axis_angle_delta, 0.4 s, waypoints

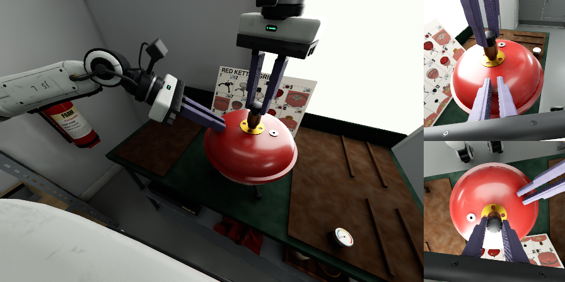R 467 23 314, 0 0 -100, 39 92 0, 30. L 433 108 260, 31 -77 -56, -93 -38 -1, 13. Base. Camera 145 27 501, 66 23 -72, 33 -94 0

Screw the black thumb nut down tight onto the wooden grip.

right position: 0.1 -0.1 -0.1; rotation: 0.00 0.00 -1.00 16.4; gripper: 0.0
left position: 0.0 -0.1 -0.6; rotation: 0.73 0.66 -0.16 0.8; gripper: 1.3
base: 0.0 0.0 0.0
